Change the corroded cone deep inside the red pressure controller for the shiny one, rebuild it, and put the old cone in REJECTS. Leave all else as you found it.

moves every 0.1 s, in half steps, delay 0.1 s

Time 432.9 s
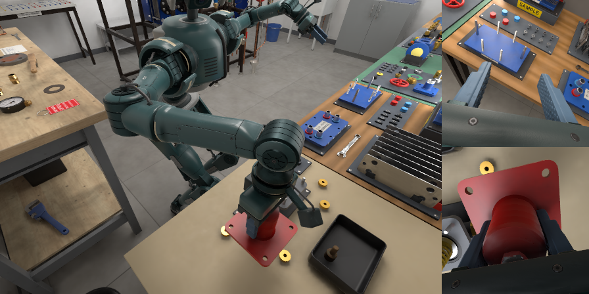C542 R522607311500600500429499430054e455562344 L617579512575555464457500410060e540575593

R549446593
R549452595
R548464596503498499500e531472508
R547478594
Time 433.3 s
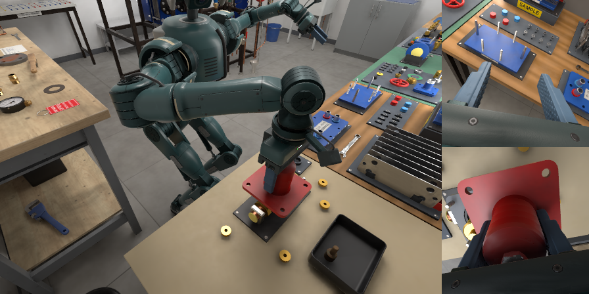C542 R533595332500600499429499430054e462556345 L617579512575555464457500410060e540575593

R533506569
R521530540
R507528514
hold
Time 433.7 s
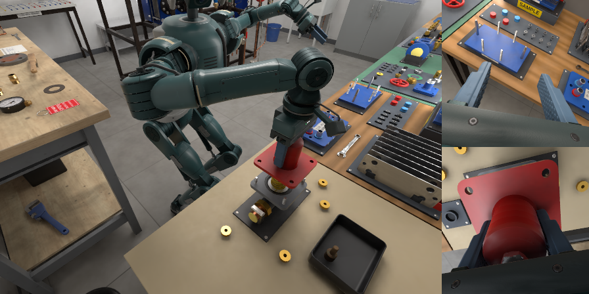C542 R539596344500600500429500429054e465556346 L617579512575555464457500410060e540575593

hold
hold
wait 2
R497518501
R497540503
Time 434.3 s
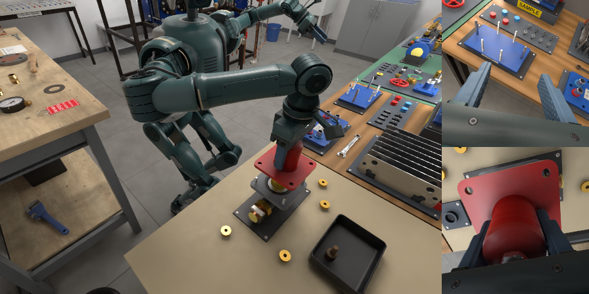C542 R539598345500600500429500429054e465556346 L617579512575555464457500410060e540575593

R497554503
R499550502
R499538502
R499524502
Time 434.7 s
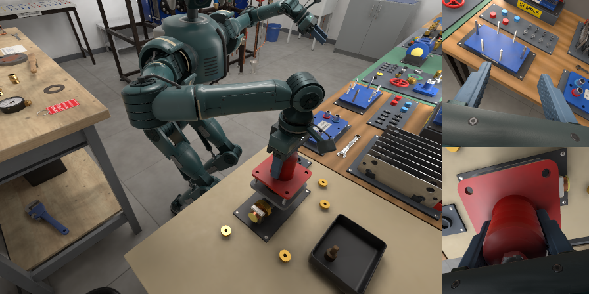C542 R539608345500600500429500429054e464560345 L617579512575555464457500410060e540575593

hold
R500500500
hold
hold
R500510500
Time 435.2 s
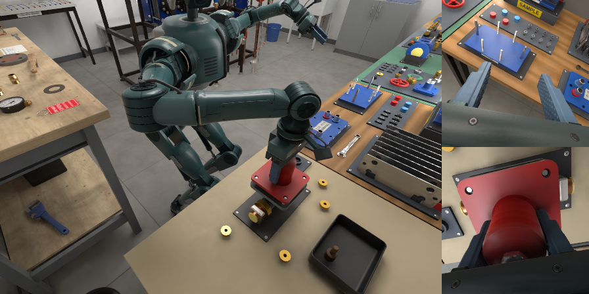C542 R539612345500600500429500429054e464561345 L617579512575555464457500410060e540575593

R500524500
R498526499
R499518502
R499508502
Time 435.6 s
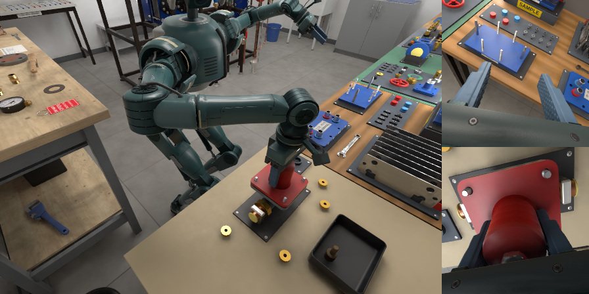C542 R539616345500600500429500429054e464563344 L617579512575555464457500410060e540575593

hold
hold
R500504500503500499518
hold
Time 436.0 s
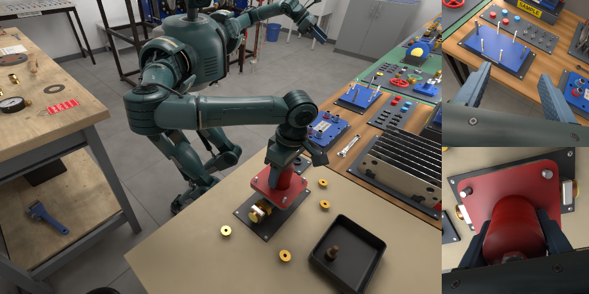C542 R539616345500600499429499429054e464563344 L617579512575555464457500410060e540575593

hold
R500500500500500500500
R500496500
R500476500500496500500
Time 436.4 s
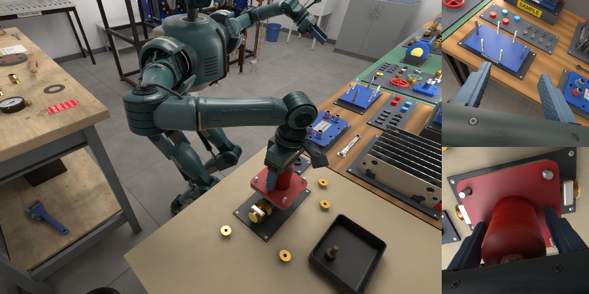C542 R539617345500600500429500429072e464563344 L617579512575555464457500410060e540575593

R500450500500490500500e500478504
R500422500500486500500e502466507
R497406497500484500466
R482408486500484500500
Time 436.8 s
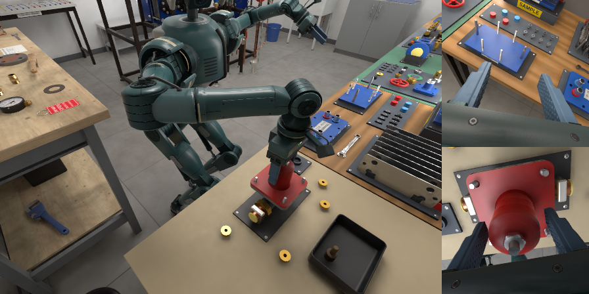C542 R539608345500600500433500425072e464559345 L617579512575555464457500410060e540575593

R464426473500484500500
R443470460500484500500
R429518450500482500500
R427552450499482502500
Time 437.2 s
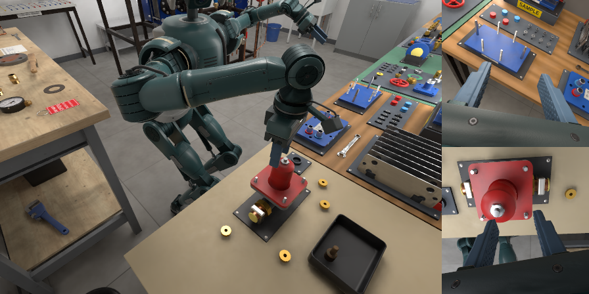C542 R532593340500600500443500418040e459557345 L617579513575555464457500410060e540575593

R430564453499484502500
R435570457498484499500
R437574458498484499500
R443580460500482500500
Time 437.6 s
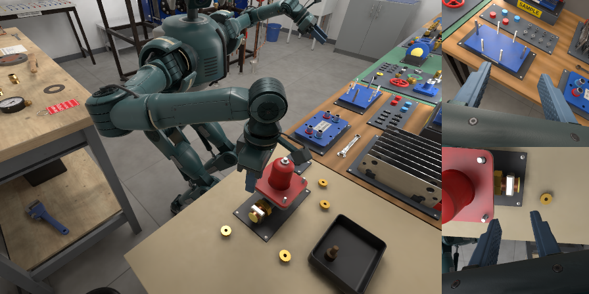C542 R517605330500600500453500412038e445565344 L617579512575555464457500410060e540575593

R448584464500482500500
R457588472500484500500
R466588478500484500500
R479576487500486500500
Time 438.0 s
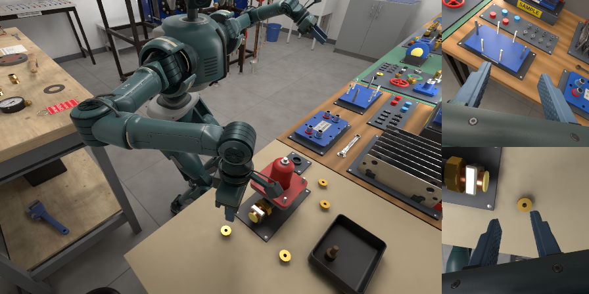C542 R506623323500600500465500406038e435572346 L617579512575555464457500410060e540575593

R490556494500488500500
R498530499
hold
R500500500
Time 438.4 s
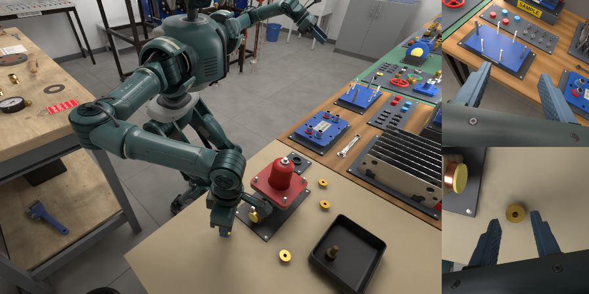C542 R503635321500600501473501404038e433574346 L617579512575555464457500410060e540575593

R500500500
R500502500
R500512500
R500522500
R500526500498500499500
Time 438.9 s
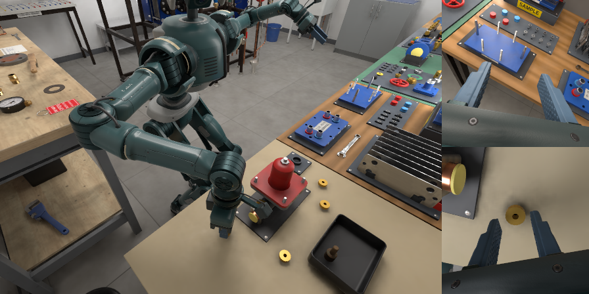C542 R503637321500600501473501404038e433574346 L617579512575555464457500410060e540575593

R500524500
R500518500
hold
R500504500
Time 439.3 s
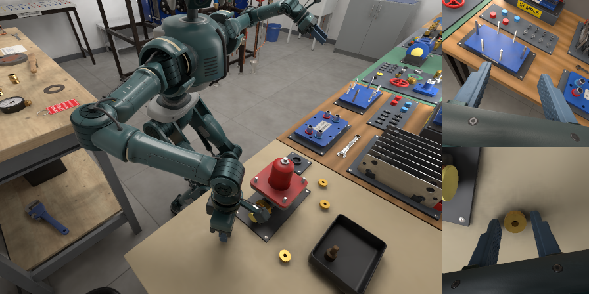C542 R503641321500600500473500404038e433575346 L617579512575555464457500410060e540575593

hold
R500500500500500500462
hold
hold
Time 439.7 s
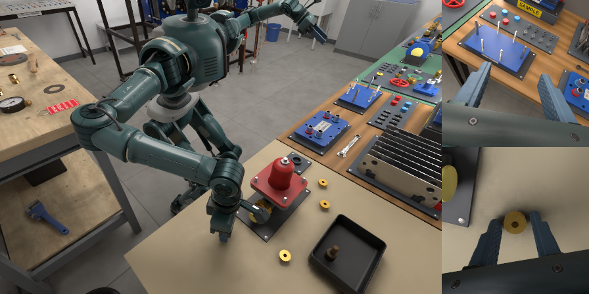C542 R503642321500600500473500404028e433575346 L617579512575555464457500410060e540575593

hold
hold
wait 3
R502478501499472502500
R502456501499442502500
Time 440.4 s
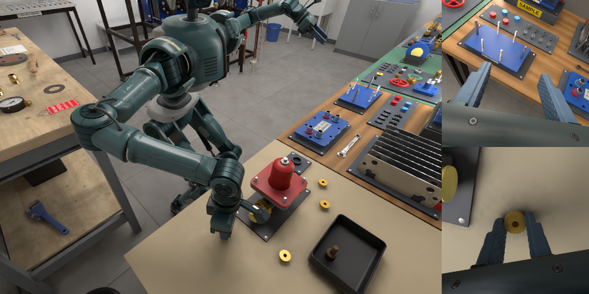C542 R503642321500600500473500404025e433575346 L617579512575555464457500410060e540575593

R505440504500414500500
R505438509500400500500
R510436513499392502500
R513438516499388502500e511484500
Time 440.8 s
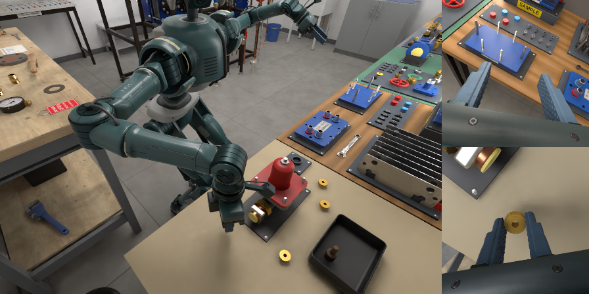C542 R504631322500600500527500404025e433574346 L617579512575555464457500410060e540575593

R518440520500388500500e515480500
R521442523500388500500
R523446529500390500500
R528448533499388502500
